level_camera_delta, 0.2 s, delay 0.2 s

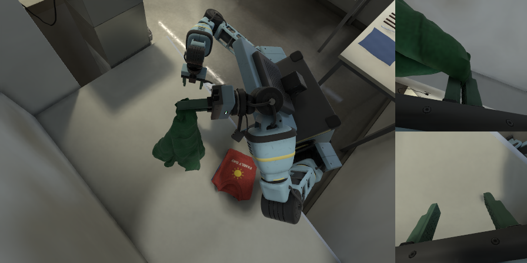R 49 897 633, 0 100 0, 98 0 -17, 71. L 0 470 266, -99 8 -8, -7 -99 -15, 5. Base. Camera 1117, 7 92 39, 100 -8 0

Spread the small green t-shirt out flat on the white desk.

R500500500 L500500501500500500495
